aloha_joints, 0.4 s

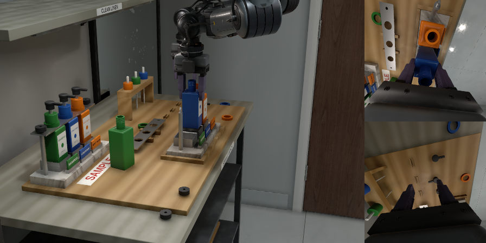R joints -6 1 22 88 -19 -81 -93, 363 -369 146, 0 0 -100, -100 -1 0, 58. L joints -4 -7 -58 81 55 -82 94, 252 -69 169, -1 0 -100, -100 0 1, 49. Torso joints 786. Base. Camera -126 1246 580, 28 -90 -34, -96 -30 0
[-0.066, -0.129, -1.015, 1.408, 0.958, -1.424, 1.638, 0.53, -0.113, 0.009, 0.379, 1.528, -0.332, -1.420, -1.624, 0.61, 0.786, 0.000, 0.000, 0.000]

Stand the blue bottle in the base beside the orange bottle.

[-0.084, -0.146, -0.981, 1.382, 0.929, -1.386, 1.635, 0.46, -0.113, 0.009, 0.379, 1.528, -0.332, -1.420, -1.624, 0.61, 0.786, 0.000, 0.000, 0.000]
